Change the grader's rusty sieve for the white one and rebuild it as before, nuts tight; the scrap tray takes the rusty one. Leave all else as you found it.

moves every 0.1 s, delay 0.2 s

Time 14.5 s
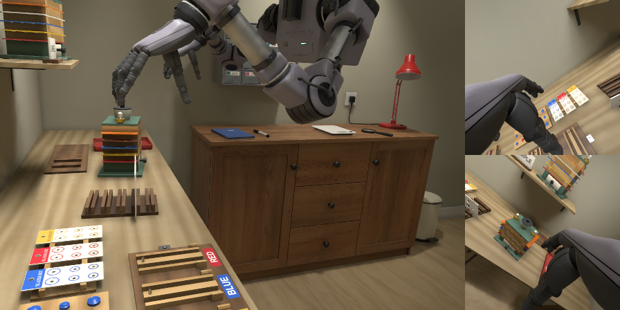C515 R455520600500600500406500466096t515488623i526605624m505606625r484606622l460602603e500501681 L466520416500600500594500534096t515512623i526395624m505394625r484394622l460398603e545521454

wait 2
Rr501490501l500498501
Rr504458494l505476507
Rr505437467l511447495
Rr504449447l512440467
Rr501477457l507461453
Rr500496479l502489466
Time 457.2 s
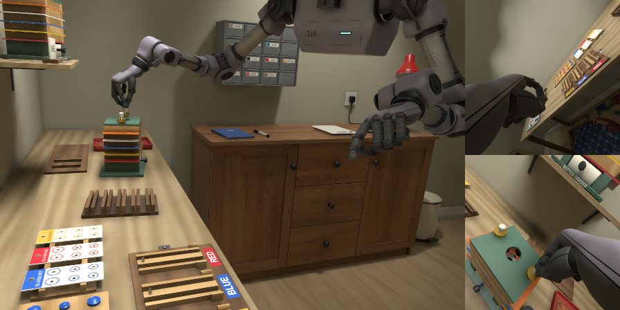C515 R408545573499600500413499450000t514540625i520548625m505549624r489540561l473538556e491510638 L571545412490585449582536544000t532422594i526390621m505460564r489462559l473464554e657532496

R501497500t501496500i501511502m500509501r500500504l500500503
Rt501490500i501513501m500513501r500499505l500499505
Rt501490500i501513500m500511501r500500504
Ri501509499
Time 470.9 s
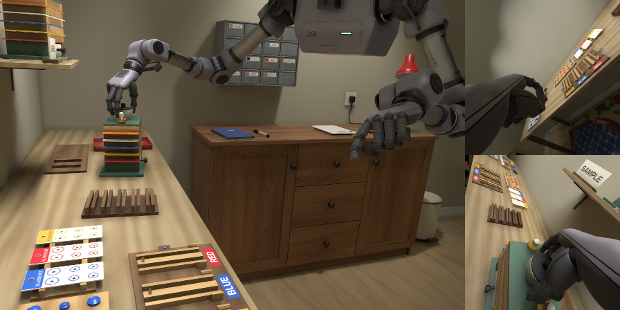C515 R412548558497600499459498409076t515501624i525592625m505592625r489540563l473537558e487514626 L572545412490585449582536544000t532422594i526390621m505460564r489462559l473464554e657532496

R500478500
R502466501t500499500i500502500m500502500
R505460502
R508459503500500499500
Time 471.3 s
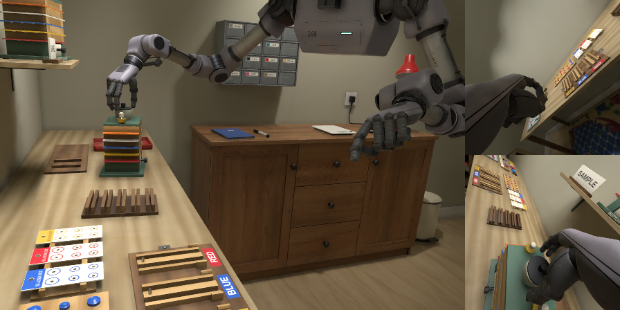C515 R412540558497600499459498409077t515501624i525593625m505593625r489540566l473537559e485510629 L572545412490585449582536544000t532422594i526390621m505460564r489462559l473464554e657532496

R511458504501500498500
R512464505501500498500
R512469504
R508480503500500498500
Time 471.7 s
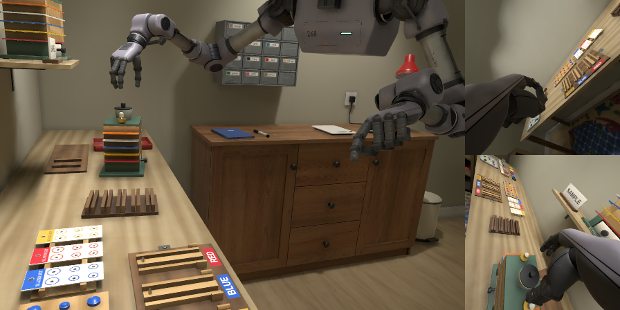C515 R417521559499600500459500409080t514500624i525594625m505594625r489540566l473537559e481499637 L572545412490585449582536544000t532422594i526390621m505460564r489462559l473464554e657532496

R503492501
hold
R500500500
hold
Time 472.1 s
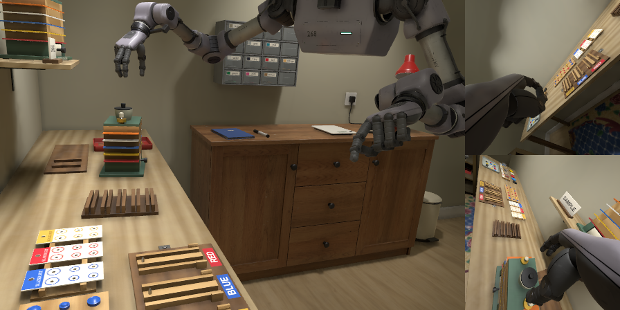C515 R419517560500600500459500409080t514500624i525594625m505594625r489540566l473537559e479494640 L572545412490585449582536544000t532422594i526390621m505460564r489462559l473464554e657532496

hold
hold
hold
hold
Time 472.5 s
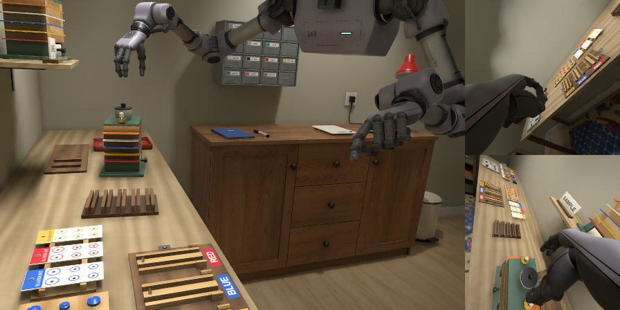C515 R419517560500600500459500409080t514500624i525594625m505594625r489540566l473537559e479494640 L572545412490585449582536544000t532422594i526390621m505460564r489462559l473464554e657532496

hold
hold
hold
hold
